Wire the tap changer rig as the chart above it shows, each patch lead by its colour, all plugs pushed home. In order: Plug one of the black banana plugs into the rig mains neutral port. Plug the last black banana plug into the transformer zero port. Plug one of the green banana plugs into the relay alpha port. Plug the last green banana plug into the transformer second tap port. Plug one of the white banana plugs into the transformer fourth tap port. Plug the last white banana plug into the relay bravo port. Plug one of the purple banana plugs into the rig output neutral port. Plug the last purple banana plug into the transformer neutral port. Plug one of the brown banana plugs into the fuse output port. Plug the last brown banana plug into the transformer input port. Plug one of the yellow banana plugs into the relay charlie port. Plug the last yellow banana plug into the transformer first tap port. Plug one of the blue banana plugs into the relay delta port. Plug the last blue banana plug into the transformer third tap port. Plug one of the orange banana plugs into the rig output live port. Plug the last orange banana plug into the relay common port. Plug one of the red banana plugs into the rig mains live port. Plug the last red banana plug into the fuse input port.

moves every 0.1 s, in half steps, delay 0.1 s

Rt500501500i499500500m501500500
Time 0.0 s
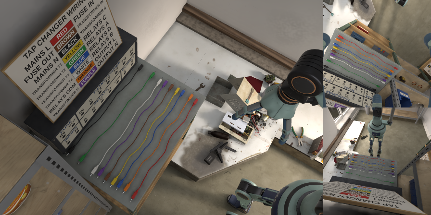C567 R586695327500600500451500413142t500418647i571541647m429541647e653653275

R492506506494508502500t500512500i490494500m510494500
R483514517487522506500
R476518525482530507500t500511499i491495499m509495499
R476518525482532507500t500507499i491495499m509495499
R478520523482532507500t500506500i490495500m510495500
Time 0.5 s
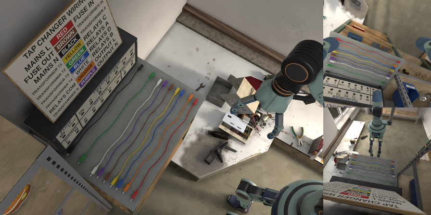C567 R582698330496599490438490422121t500431647i560534647m440534647e649654278

R478520523481532508500t500505500i490494500m510494500
R476520525481530508500t500505500i489494500m511494500
R476520525481532508500t500507500i490494500m510494500
R475520523482532510500t500508500i490494500m510494500
R477520522484532508500t500509500i490494500m510494500
